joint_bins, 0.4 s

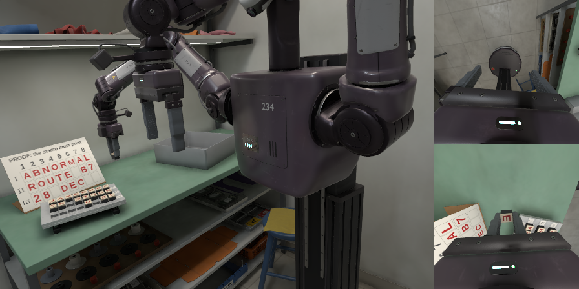R joints -12 135 -40 83 -36 50 -100, 330 -672 152, 0 0 -100, -28 96 0, 26. L joints 166 9 -124 105 -49 68 -172, 376 8 343, 0 0 -100, 0 -100 0, 110. Torso joints 667. Base. Camera 565 499 469, -50 -82 -27, -84 54 -8

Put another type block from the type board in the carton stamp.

128 128 128 127 128 128 128 45 128 127 128 128 128 128 128 255 128 150 142 157
